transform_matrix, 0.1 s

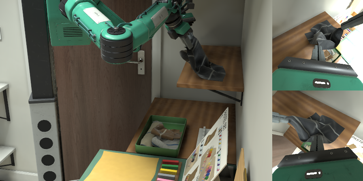R 531 -285 1263, 54 22 -81, 37 -93 0, 2. L 581 -136 1262, 29 -65 -71, -93 -37 -4, 2. Base. Camera 113 -1744 1629, 12 93 -35, 99 -13 -1
right matrix: 0.752 0.373 0.544 0.531 0.299 -0.928 0.222 -0.285 0.588 -0.004 -0.809 1.263; gripper: 0.002
left matrix: 0.232 -0.929 0.287 0.581 -0.670 -0.367 -0.645 -0.136 0.705 -0.042 -0.708 1.262; gripper: 0.002
base: 0.000 0.000 0.000

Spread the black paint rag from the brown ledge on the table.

right matrix: 0.742 0.373 0.557 0.529 0.293 -0.928 0.230 -0.271 0.603 -0.007 -0.798 1.276; gripper: 0.003
left matrix: 0.238 -0.922 0.306 0.581 -0.669 -0.384 -0.637 -0.117 0.704 -0.053 -0.708 1.273; gripper: 0.003
